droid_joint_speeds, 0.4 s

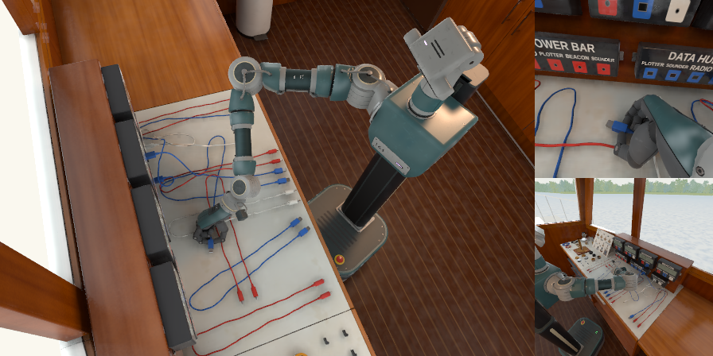R joints 84 50 -113 102 -157 49 -46, 630 -165 818, 33 40 -85, 81 -58 4, 5, tips 18 31 107, 18 59 108, 6 43 74, -10 40 66, -22 39 59. Torso joints 646. Base. Camera 810 165 1985, -36 -30 -89, -75 65 8

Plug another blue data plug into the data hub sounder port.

[0.12, 0.08, 0.03, 0.15, 0.13, 0.11, -0.08, 1.00, 0.000, 0.009, -0.003, 0.001, -0.008, -0.003, 0.000, 0.000, -0.012, 0.000, 0.000, -0.010, 0.002, 0.000, -0.006, 0.000, 0.000, 0.000, 0.000]
